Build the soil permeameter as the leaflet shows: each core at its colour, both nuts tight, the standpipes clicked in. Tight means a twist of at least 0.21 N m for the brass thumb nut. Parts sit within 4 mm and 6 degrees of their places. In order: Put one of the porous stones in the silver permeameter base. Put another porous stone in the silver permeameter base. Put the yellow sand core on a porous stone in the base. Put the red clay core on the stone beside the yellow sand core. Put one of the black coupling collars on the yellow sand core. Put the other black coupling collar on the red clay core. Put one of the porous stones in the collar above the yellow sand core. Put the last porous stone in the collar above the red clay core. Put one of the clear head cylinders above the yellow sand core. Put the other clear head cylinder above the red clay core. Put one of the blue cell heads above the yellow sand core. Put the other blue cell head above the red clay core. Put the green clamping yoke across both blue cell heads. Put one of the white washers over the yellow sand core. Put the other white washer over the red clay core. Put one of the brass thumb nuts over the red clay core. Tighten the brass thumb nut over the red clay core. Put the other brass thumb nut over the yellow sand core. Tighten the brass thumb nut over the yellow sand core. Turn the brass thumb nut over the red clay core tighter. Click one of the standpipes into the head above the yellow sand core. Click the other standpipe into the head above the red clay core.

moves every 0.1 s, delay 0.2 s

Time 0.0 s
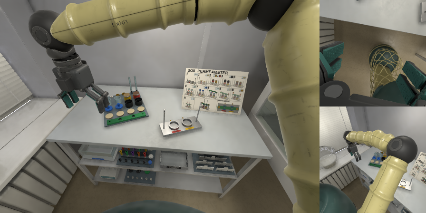C540 R437574337500600500598500479112e556499324 E512540

hold
R500497500
R500491500e500491500
R500482499e500482500
R500476499e500477500
R500473499e500477499
R500476500e500478499
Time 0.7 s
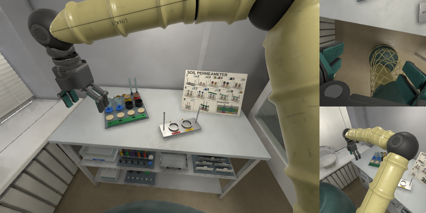C540 R437573336500600500598500479112e557500324 E512540

R500480501e500480500
R500481500e500480500
R499485500e499481501
R500492500e499488502
hold
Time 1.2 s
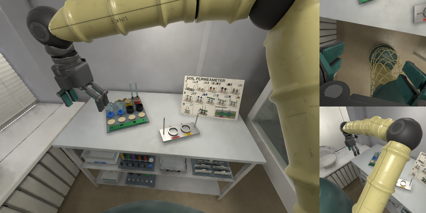C540 R437573336500600500598500479112e557500324 E512540

hold
hold
hold
R499500499
B500500505
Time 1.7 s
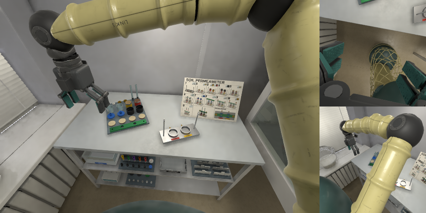C540 R437574337500600500598500479112e557499324 E512540

R500500500 B501500515
B502500526
R498500500 B502500537
B502500548
B503500556
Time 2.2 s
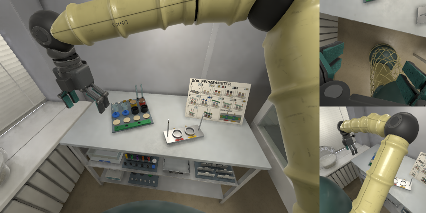C540 R437574337499600500598501479112e558499324 E512540

R499500499 B504500564
B504500571
R499500500 B504500575
B504500576
B504500578
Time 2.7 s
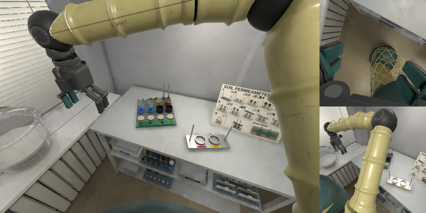C540 R437574336500600500598500479112e559499322 E512540

B504500578
B504500574
B504500571
B504500566
B503500559
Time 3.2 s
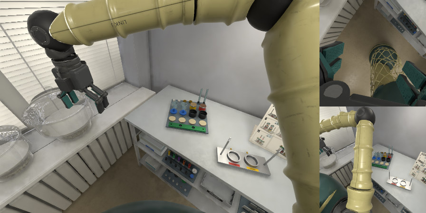C540 R437574336500600500598500479112e559499322 E512540

B503500549
B503500540
B502500529
R502500500 B501500518
R502500500
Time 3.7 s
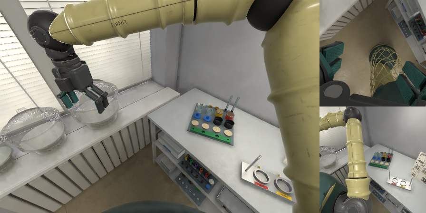C540 R437574336500600500598500479112e557499324 E512540

hold
hold
hold
hold
hold
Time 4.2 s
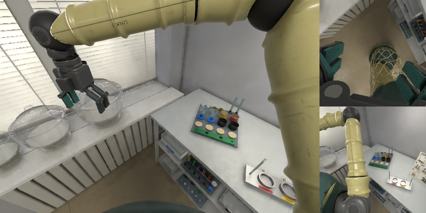C540 R437574336500600500598500479112e556499324 E512540

hold
R500500500
R500502502501501500500
R500505505502503500500
R500509509504505501500
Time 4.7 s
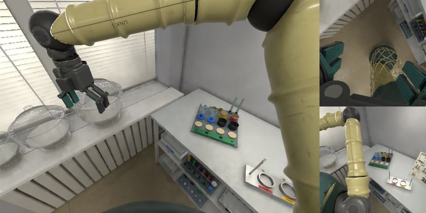C540 R437574337500600501598501479112e556499325 E512540

R500512513505506502500
R501515516506508502500
R501518520508510503500e500499499
R502521522509511503500e500499500
R503523525510512504500
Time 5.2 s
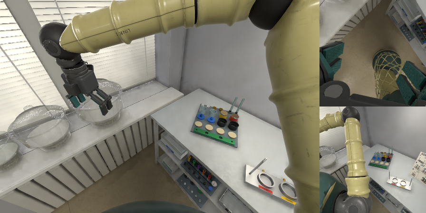C540 R437581343498600509595505468112e556499324 E512540

R504524527510512506500
R505525528511512507500
R507526529511512507500
R509526529511512508500
R510526529511511510500
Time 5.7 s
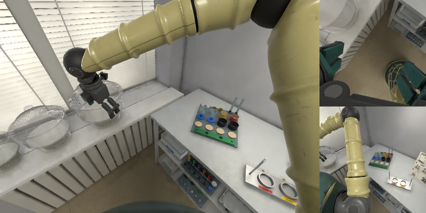C540 R439594358492596528584521450112e556498323 E512540

R512527528510510511500e501495495
R514527526508509512500e500494494
R516527523507508512500e501493494
R519527522506506512500e501493494
R523526520505503512500e501492493
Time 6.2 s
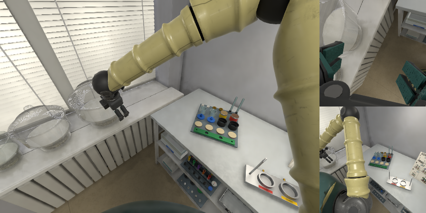C540 R446609373482587546567545441112e556496322 E512540

R526525516503499511500e501490492
R529522513502496508500e500489491
R532519511500494505500e499489490
R535517508499492502500e499488488
R539514505498491499500e498487487
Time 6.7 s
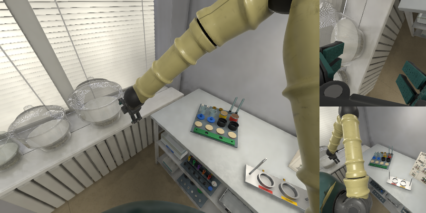C540 R459623382467579551557560444112e556492318 E512540

R543513502497491497500e496486486
R546511499496490495500e495485486
R550511495494491493500e494486485
R553510493493492492500e493487485
R554509491492493491500e492488486
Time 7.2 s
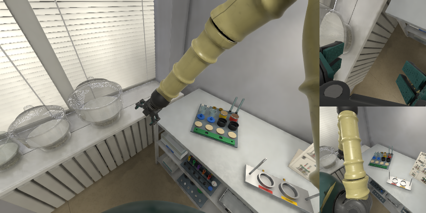C540 R483630383462583540569554452112e557486312 E512540

R561508487490494489500e491487485
R561505485490495489500e493488486
R557502485491497489500e492489487
R555501484490498489500e492491489
R551499484491498489500e492492490
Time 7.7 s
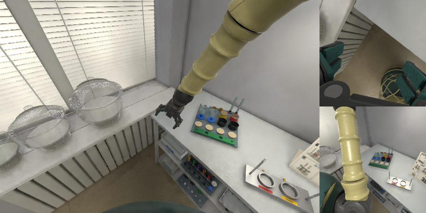C540 R514634377473594522581534453112e556479305 E512540

R548498485492499489500e492493491
R544496486492500490500e493494492
R538495487493500491500e493495493
R532495489494500492500e494496494
R525496491496501494500e495497496
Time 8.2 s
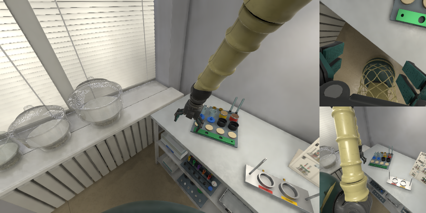C540 R541633368491599507586511451112e555475300 E512540

R518497493497501495500e495498497
R511498496498500497500e495499498
R505499498e496500499
R501499500499500499500e498500500
R499500500
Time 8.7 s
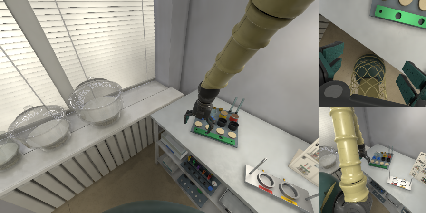C540 R552631364499600501587501450112e554473297 E512540

hold
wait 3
R499500500
hold
hold
E499500
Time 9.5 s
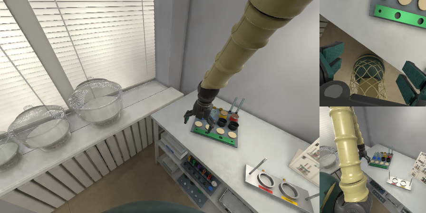C540 R552631364500600500587500450112e554473297 E512540

E485502
E457505
E423508
E392511
E374513
E370514
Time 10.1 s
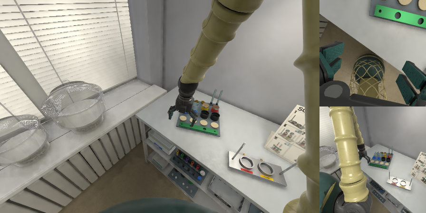C541 R523631372500600500595500469112e539473307 E500541

E382513
E408510
E444506
hold
hold
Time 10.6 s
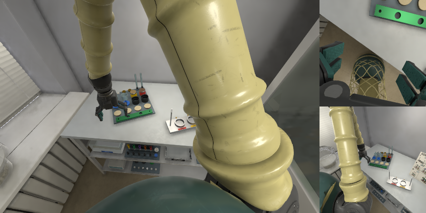C545 R440629361500600500597500526112e489472315 E467545

hold
hold
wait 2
R502497504
R505496511
R511500523
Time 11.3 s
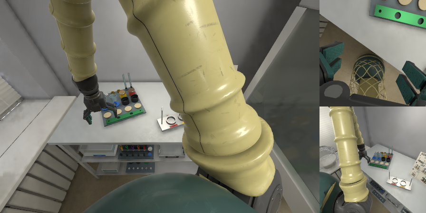C545 R428629355500600500594500535112e481471314 E461545

R517507534
R519513542
R520516544501500500460
R521517543501499500460
R521518543501499500460
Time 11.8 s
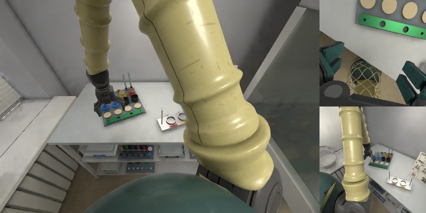C545 R436632372500600499594500535112e485474324 E461545

R521519544501500500460
R520520544
R520520543
R520520542
R520521542
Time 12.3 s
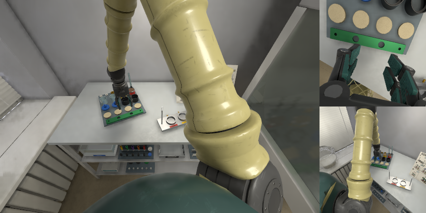C545 R447642395500600500593500536061e491484343 E461545

R518521539
R515518533
R512515525
R507510516
R504507509
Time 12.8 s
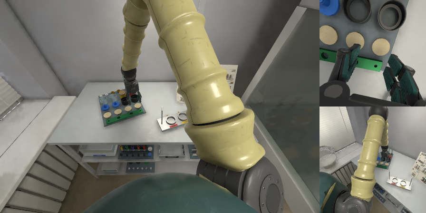C545 R457653416500600500593500536061e497496359 E461545

hold
hold
hold
R500500500
R500501500
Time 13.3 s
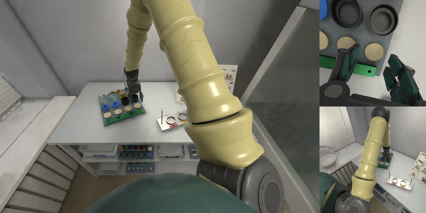C545 R458656420500600500593500536061e498499363 E461545

R501505501499499500500
R502509502
R502517502
R501523502
R500522500
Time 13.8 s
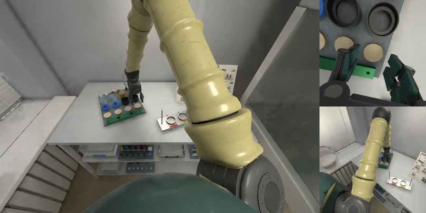C545 R459659420500600500593500537061e498501364 E461545

R500518500
R500512499
R500506499
R499502500
hold
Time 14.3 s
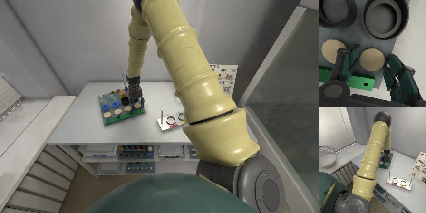C545 R459669421500600499593500537061e496509369 E461545

hold
R500499499500500500460
R500499499500500500460
R500500500500500500460
R500500500500500500460
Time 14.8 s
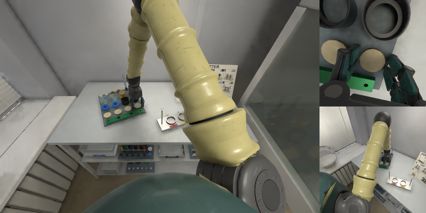C545 R459669421500600499593500537055e496509369 E461545

R500500500500500500490
R500500500500500500490
R500500500500500500490
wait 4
R500493499
R502485499
R511476495
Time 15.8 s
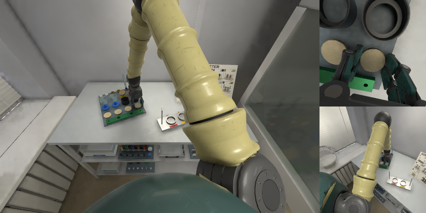C545 R459669421500600499593501537050e496509369 E461545

R522472490
R535474486
R544481483
R549487482e535478493
R550491482e534481494
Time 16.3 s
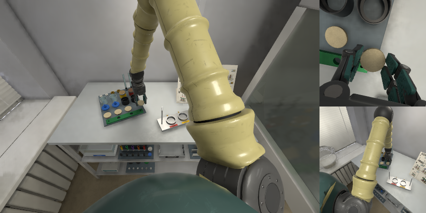C545 R468658417500600500593501537050e504498364 E461545

R551495481e532484494
R551497481e530487494
R550499481e530489495
R550500481e530490496
R550502481e529492496
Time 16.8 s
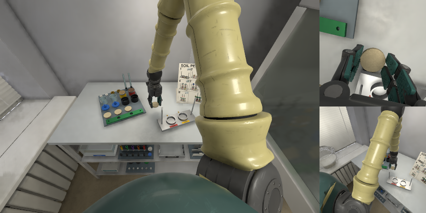C545 R496653407499600500593501537050e523488360 E461545

R550503481e529494497
R549504481e528496498
R547506482e527498498
R540507485e522501500
R532507488e517502501
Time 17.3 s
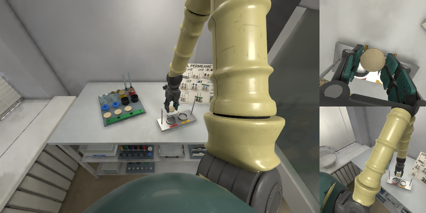C545 R523654397499600500593501537050e540484359 E461545

R521507492e510503503
R513506494
R506504497
R503503499
hold
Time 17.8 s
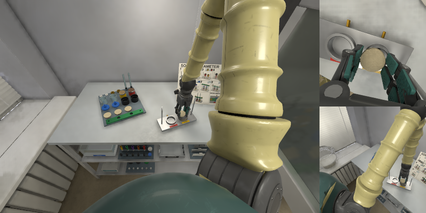C545 R539658391499600499593501537050e550485359 E461545

R500500499
hold
hold
hold
R501500500
R503502501501500500500
